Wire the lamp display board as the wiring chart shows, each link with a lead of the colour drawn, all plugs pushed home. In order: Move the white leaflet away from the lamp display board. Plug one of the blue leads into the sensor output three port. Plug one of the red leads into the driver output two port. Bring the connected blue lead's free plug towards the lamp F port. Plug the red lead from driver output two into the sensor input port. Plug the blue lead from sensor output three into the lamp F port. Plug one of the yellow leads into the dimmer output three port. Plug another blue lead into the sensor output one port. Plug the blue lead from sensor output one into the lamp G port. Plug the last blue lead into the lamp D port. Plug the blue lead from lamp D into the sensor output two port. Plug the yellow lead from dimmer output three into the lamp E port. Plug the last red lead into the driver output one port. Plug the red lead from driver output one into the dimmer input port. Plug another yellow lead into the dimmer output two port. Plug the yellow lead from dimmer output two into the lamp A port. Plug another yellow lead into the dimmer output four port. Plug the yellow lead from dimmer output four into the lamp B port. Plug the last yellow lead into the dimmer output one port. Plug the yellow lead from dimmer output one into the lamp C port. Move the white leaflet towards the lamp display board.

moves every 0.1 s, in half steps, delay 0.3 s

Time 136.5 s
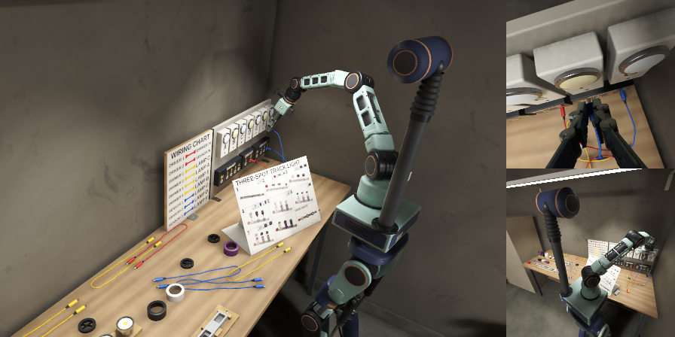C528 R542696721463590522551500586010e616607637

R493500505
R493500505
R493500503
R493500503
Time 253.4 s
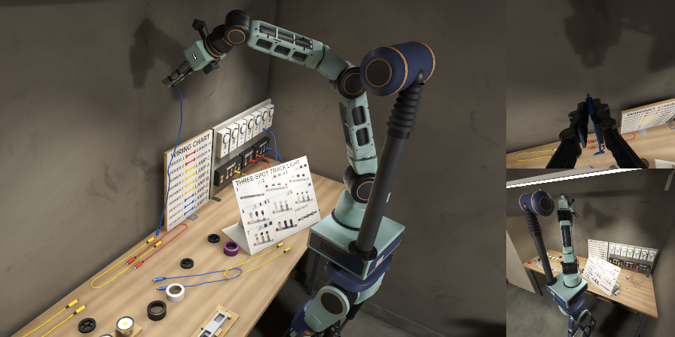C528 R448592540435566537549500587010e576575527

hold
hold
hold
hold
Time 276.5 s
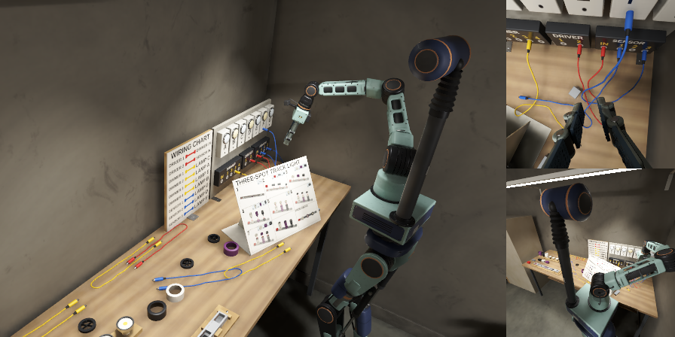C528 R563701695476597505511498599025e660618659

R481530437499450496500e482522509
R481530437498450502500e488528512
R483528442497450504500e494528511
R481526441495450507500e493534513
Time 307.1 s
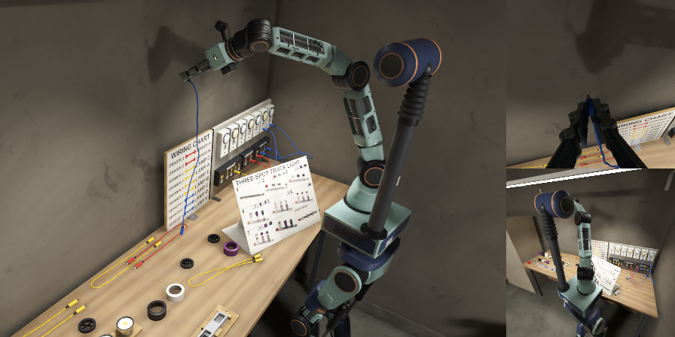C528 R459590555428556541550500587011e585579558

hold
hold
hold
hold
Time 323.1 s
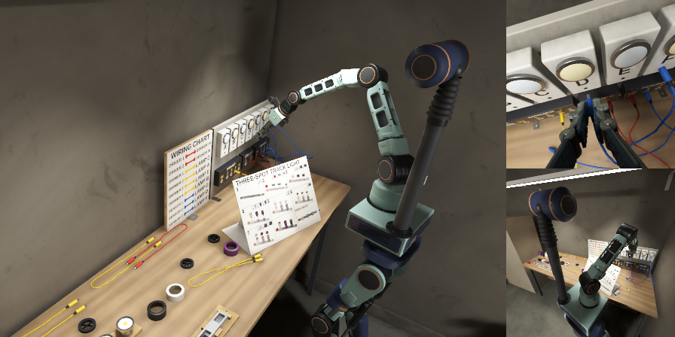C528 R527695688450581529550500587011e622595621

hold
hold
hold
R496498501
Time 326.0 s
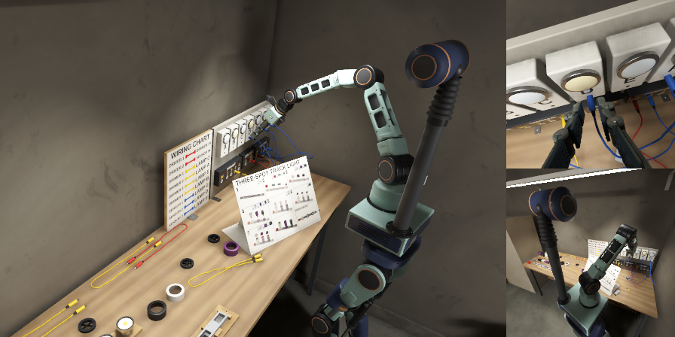C528 R525690688450582528548499588025e622594619

R501532453496458489500e522526537
R498536447498454487500
R499538443498452487500
R498538445498452489500
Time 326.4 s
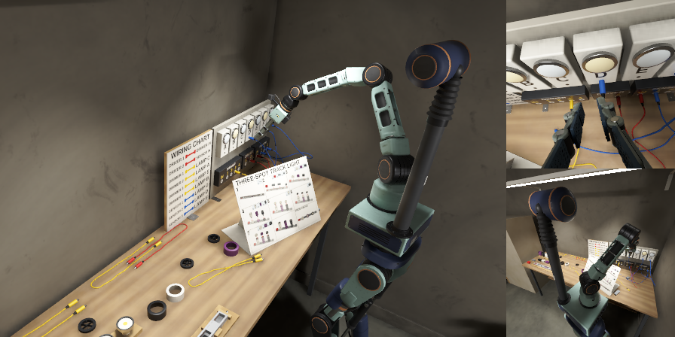C528 R528690680449584517531499595025e628594621

R500538447498452489500
R500540445500450488500
R501540443502450488500
R500538445504454489500
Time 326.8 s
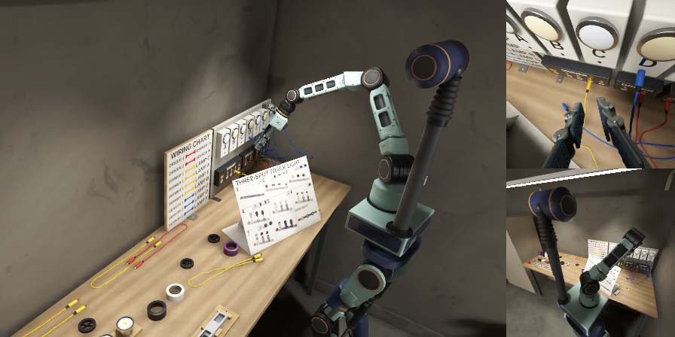C528 R528700667455589497491499600025e629602630

R500536445504454489500
R498536445504452489500
R500538447506452489500
R502538449508454491500
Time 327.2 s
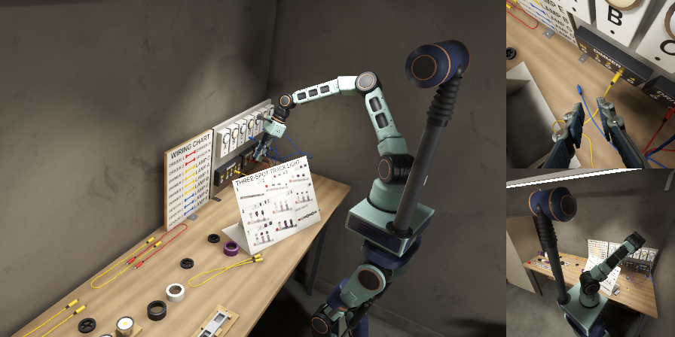C528 R528707656465593486459499591025e625606632

R501534451508458491500
R502528460505466493500
R500522469503474494500
R500514480503480496500
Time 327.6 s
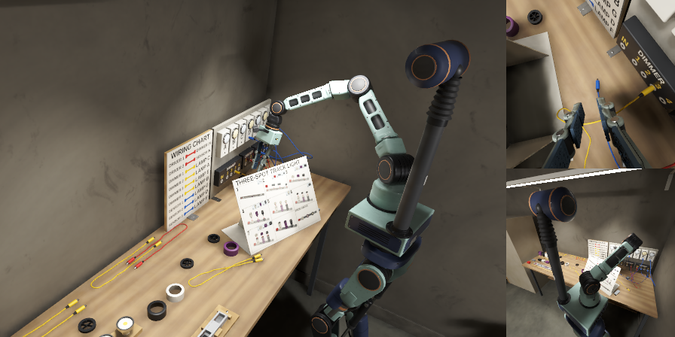C528 R528715645479596481430499571025e619611633

R500508490502490498500
hold
hold
hold
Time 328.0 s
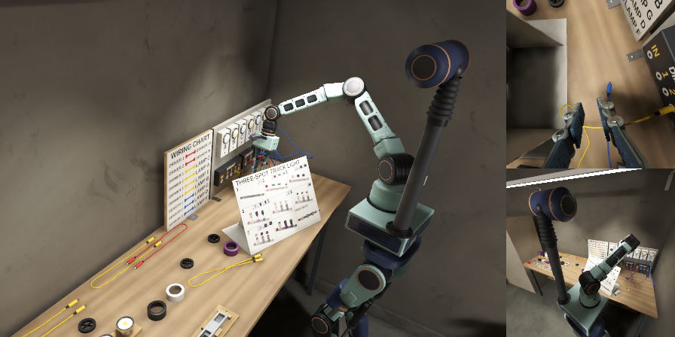C528 R527720639486597480418500557025e614613633

R497494506495508505500
R492490509488516510500
R489486514483522513500
R487484516481528517500
R484480519477532522500
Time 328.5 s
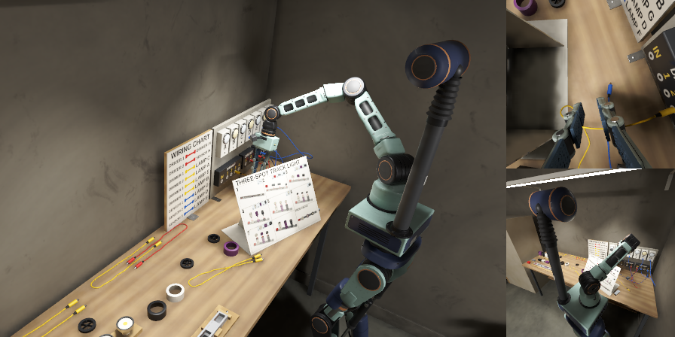C528 R527719639483596478420499561025e616614634

R484480521477534526500
R486490522479534526500
R486504518481532525500
R490542510489520516500
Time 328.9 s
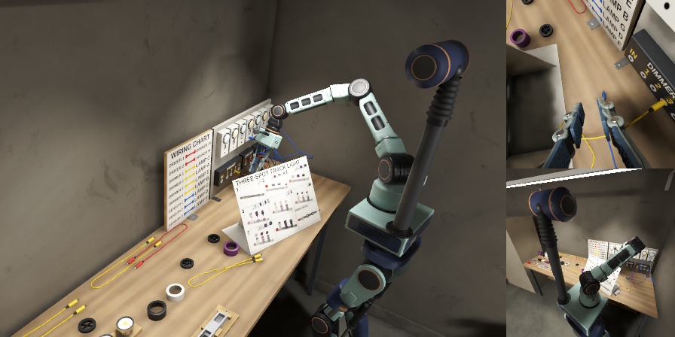C528 R524715643464589470435500576025e626617640

R495576505494510509500
R498592502
R502584502
R500568500
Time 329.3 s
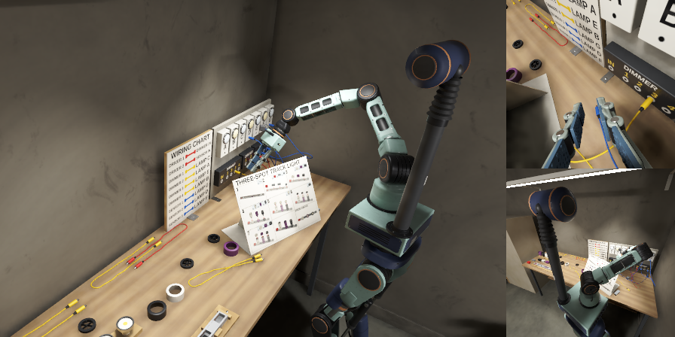C528 R522718646447579469450500587025e633622644

R500550500
R500524498
hold
R500500500
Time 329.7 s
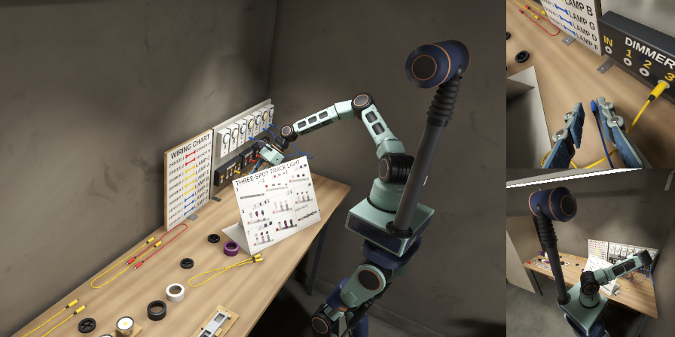C528 R521736646445578469452500587025e631635649

hold
R500500500502500498500
R496498497506500491500
R493494493510500481500e454458475
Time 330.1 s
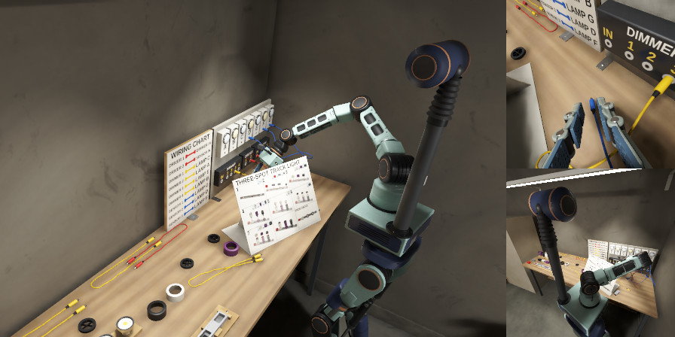C528 R521739646445578469452500588025e630637649

R487490491513500474500
R485490491518500469500
R483488491518500469500
R485488491516500470500
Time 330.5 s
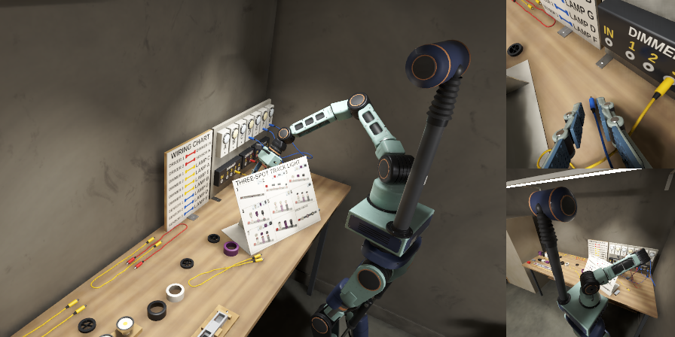C528 R520739645452584473452500587025e622629644

R491490494513500476500
R493494495511500484500
R496496499508500491500
hold
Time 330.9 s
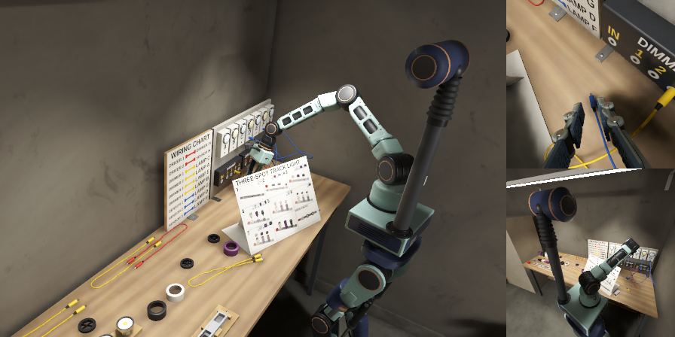C528 R517736644470594483452501588025e608622635

R500500500
hold
R500504500
R498520500
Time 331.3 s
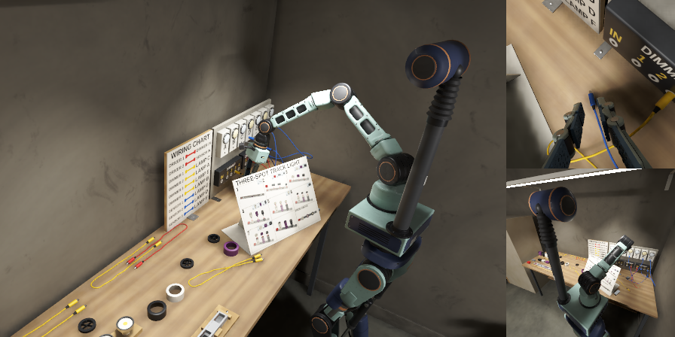C528 R516735643477597488452500587025e602619630

R496540499500502500500
R496552497
R496554497
R496550497
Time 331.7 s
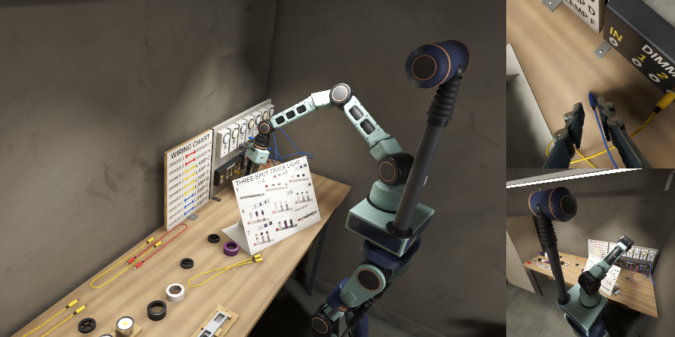C528 R516737643477597488452500588025e602620630

R496540499
R498528500
R500518500
R500508500
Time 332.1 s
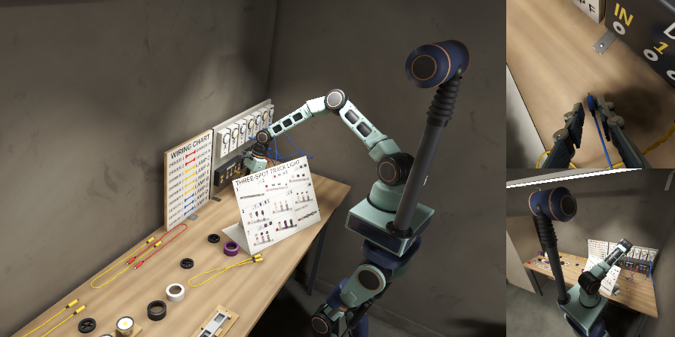C528 R515749643477597488452500588025e597629632

hold
hold
R500500500500500500475
hold
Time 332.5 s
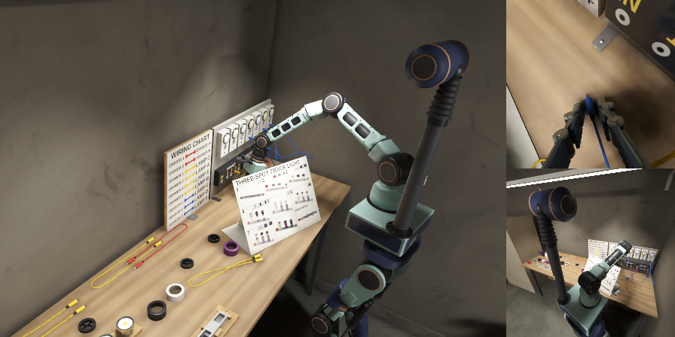C528 R515753643477597488452500588025e597630632

hold
hold
hold
hold
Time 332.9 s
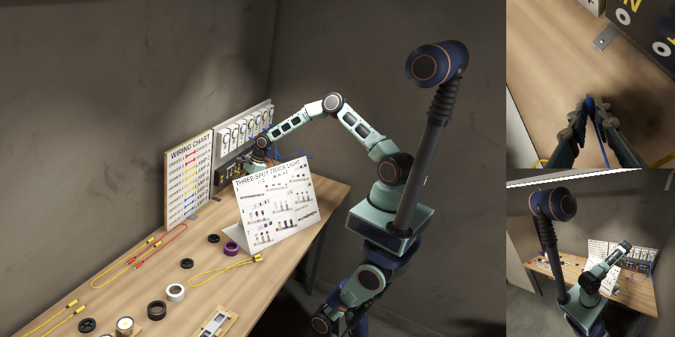C528 R515753643477597488452500588011e597630632

hold
hold
R500472500
R500444500
R500422500
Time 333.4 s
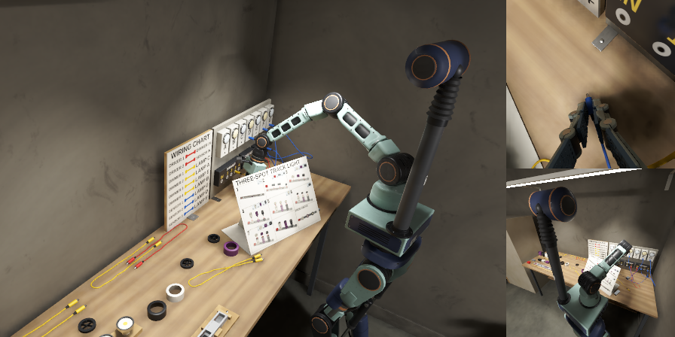C528 R515753643477597488452500588010e597630632

R502418500
R509414504498502500500
R521412506498506502500
R542418514497512504500
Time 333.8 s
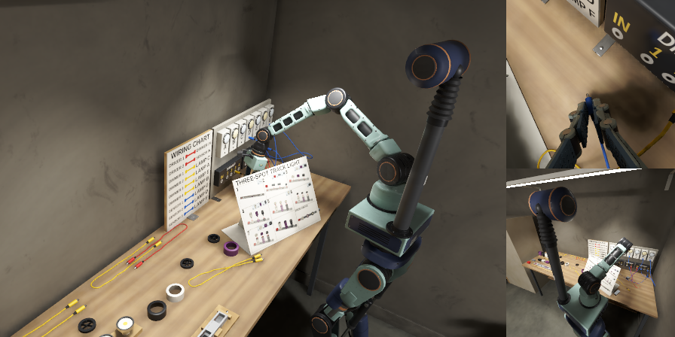C528 R515742642477597488452499588010e599623630

R563426522497516506500
R588438531497522507500
R603450538494526509500
R607456545494530511500
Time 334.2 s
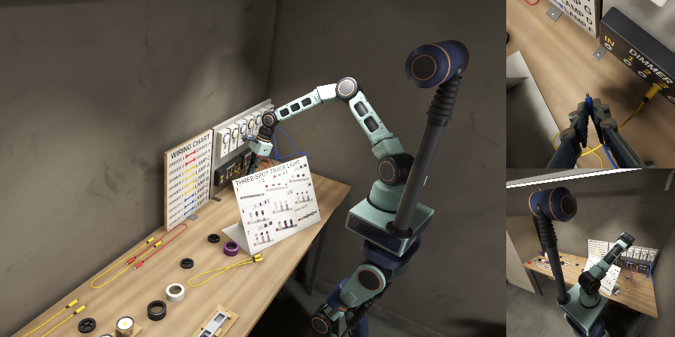C528 R520724644475596489457499590010e608611628

R606458551496532511500
R598462561496534511500
R594464575497536514500
R583468589499538516500
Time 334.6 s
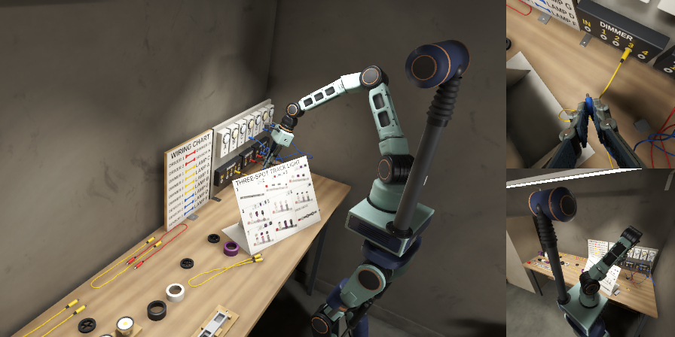C528 R541712652466594492475499597010e630597625

R571470599499540514500
R553470608501540515500
R539468617503540515500
R522466620503538515500
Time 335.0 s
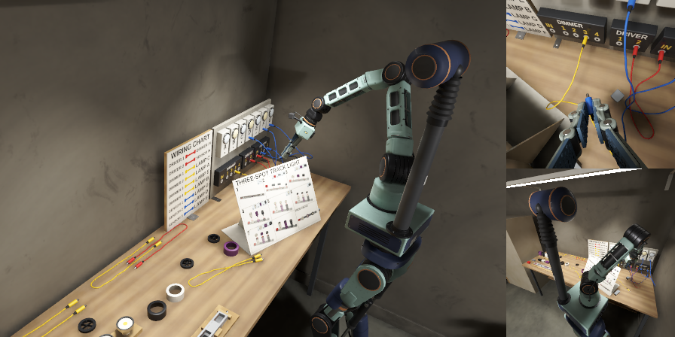C528 R563703670454589504506499600010e652591621

R507466622506536513500
R492476617506534511500
R478488614506532511500
R464520591505522507500
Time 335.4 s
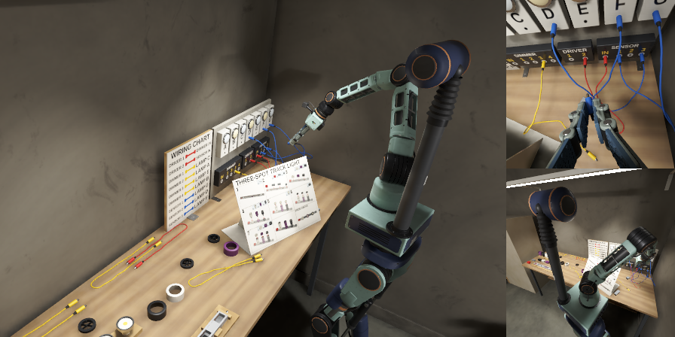C528 R571697692448584517532500595010e656593623

R451550564505512505500
R441568542504506503500
R441572523
R443564501
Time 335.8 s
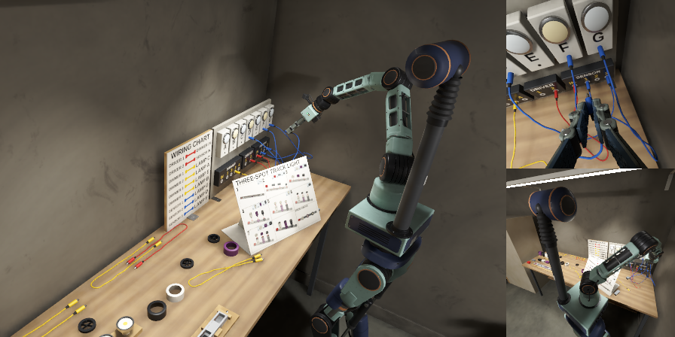C528 R567695715447579530551501586010e650600630

R448548482
R457532471
R466522473
R481512484
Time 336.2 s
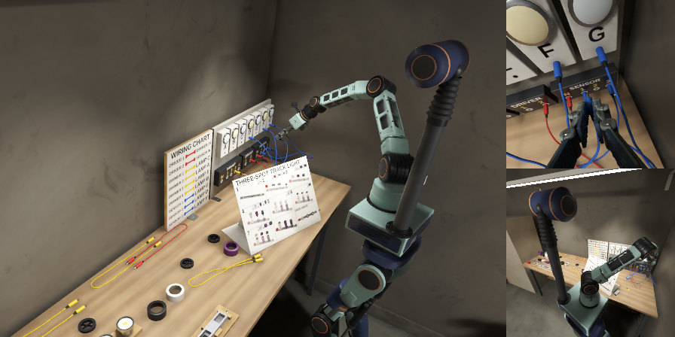C528 R555709722447578533553501585010e640611639

hold
hold
hold
hold
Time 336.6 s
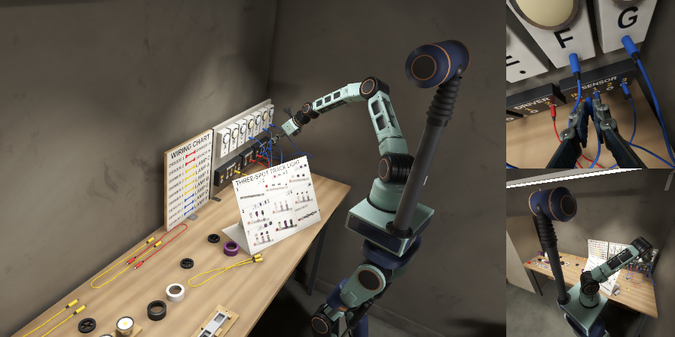C528 R548714717447578533553500585010e634612639

R504520513
R507540528
R511560541
R514564545
R514558541
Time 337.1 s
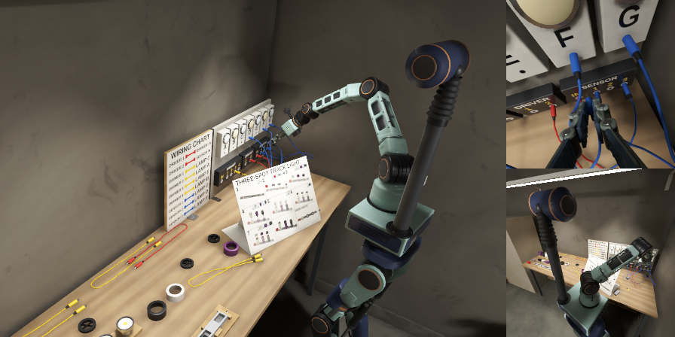C528 R548715718447578533553500585010e634614639

R512550535
R499532526502502500500
R489518516
R491506506
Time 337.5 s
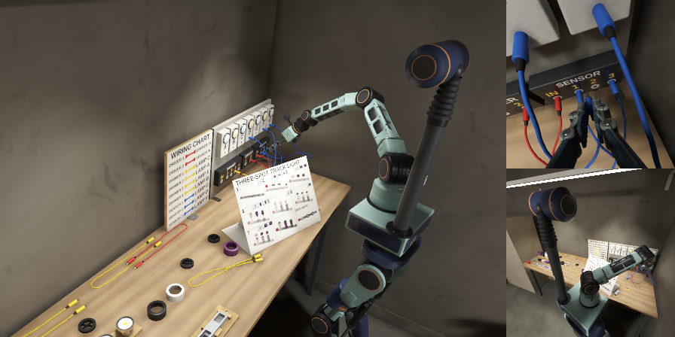C528 R551730728447578532552500585010e635630647

R498502502
hold
hold
hold
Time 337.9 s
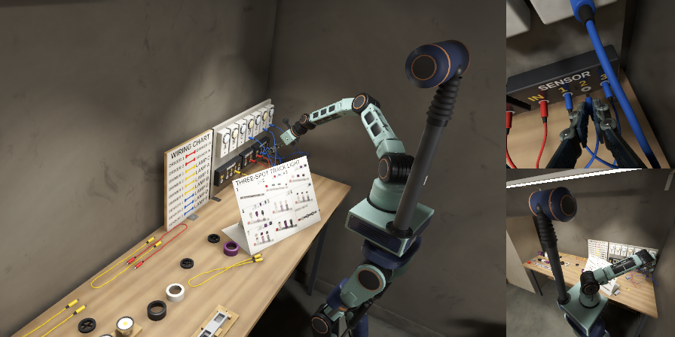C528 R550734731447578533553500585010e633633648

R498500502
R495500503
R493500505
R491500504
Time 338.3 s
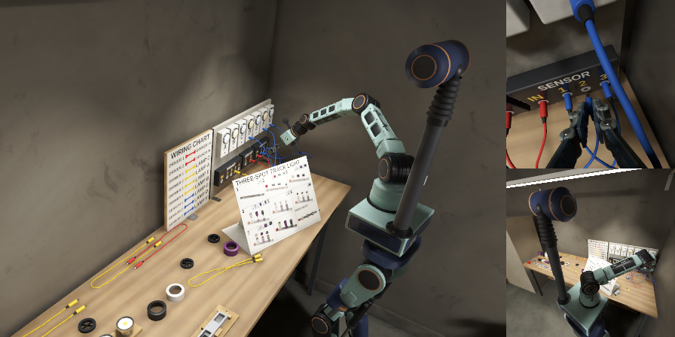C528 R550734731447578534553500585010e633633648

R493500503
R493500503
R493498505
R491500506
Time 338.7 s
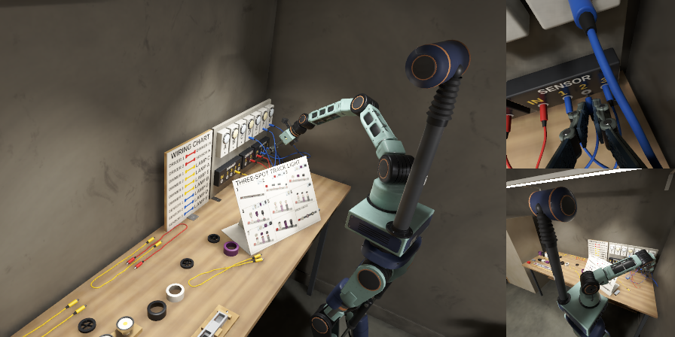C528 R549734732447578533553500585010e631634648

R491500506
R491500506
R489500506
R500502500500500500500
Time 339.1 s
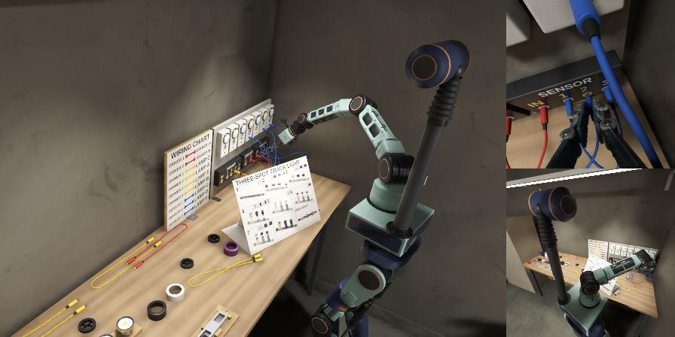C528 R548733732447578533553500585010e630635648

hold
hold
R500500500500500500500
hold
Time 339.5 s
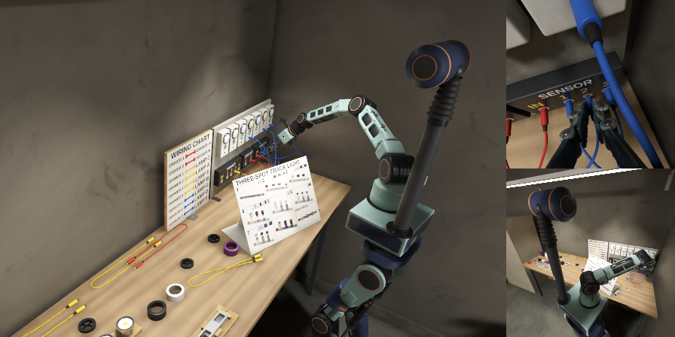C528 R547733732447578533553500585010e630635648

hold
R495500503
R491500506502498500500
R484498509
R479498512
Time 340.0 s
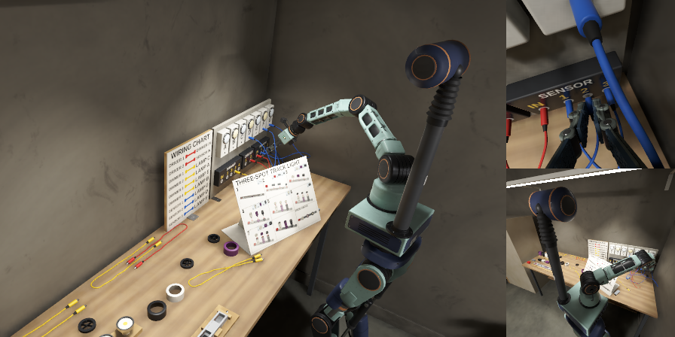C528 R547733732447578533553500585010e630635648

R477498514
R479498512
R482498511
hold
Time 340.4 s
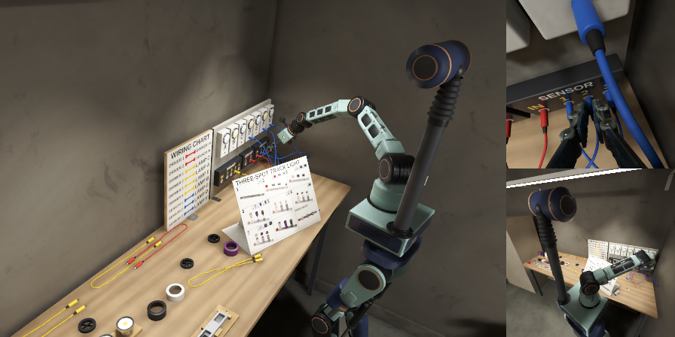C528 R546733733447579532552500585010e628636649

hold
R491500506
R498500502503502505514
R498500500
R498500500
hold
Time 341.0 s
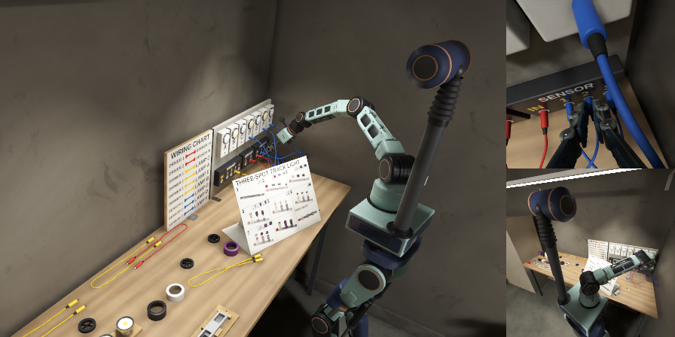C528 R546733733448579532552500585010e628637648

R504498499
R514482492
R525462484
R534448482
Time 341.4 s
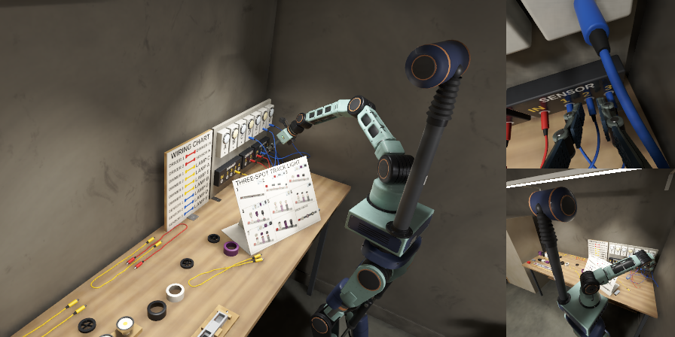C528 R546733733447578533553500585024e629636649

R537448478
R539444475
R544434472
R555418466
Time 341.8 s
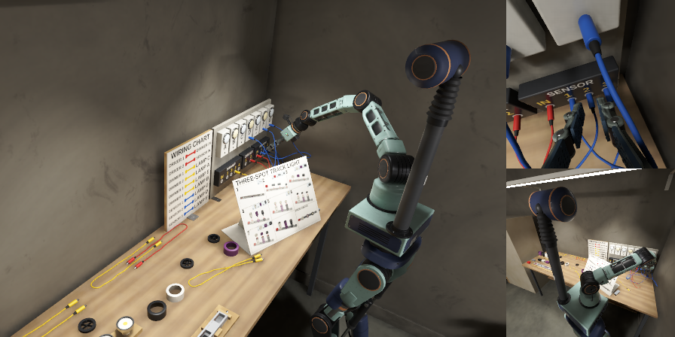C528 R552725730447577534553499585024e636625646

R562410461498502500500
R564410453496512497500
R555422445493522495500
R535452446491534492500
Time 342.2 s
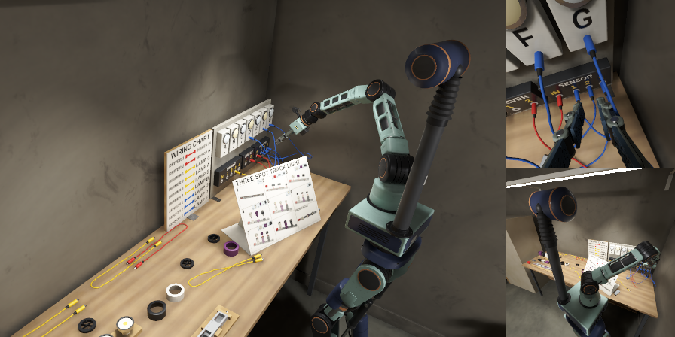C528 R562710723447577534554499584024e647608637

R517482452491544492500
R506498458489548492500
R503500462489550492500
R501500462491552492500e403480433
